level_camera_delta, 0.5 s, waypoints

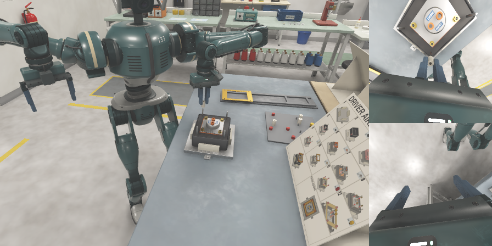R -424 369 671, 0 100 0, 79 0 62, 110. L 83 464 859, 0 100 -1, -95 0 -30, 15. Base. Camera 604, 0 56 83, 100 -1 0

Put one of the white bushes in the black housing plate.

R500500500 L500514499500500500485 B500500500
